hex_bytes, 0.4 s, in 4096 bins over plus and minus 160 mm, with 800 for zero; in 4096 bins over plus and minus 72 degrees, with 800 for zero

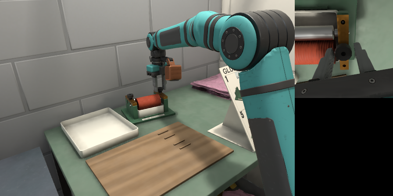R 36 339 996, 0 100 0, 84 0 55, 38. Base. Camera 1256, -3 36 93, 100 8 0

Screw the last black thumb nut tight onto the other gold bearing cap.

8038058038047FC6BFA36800800800
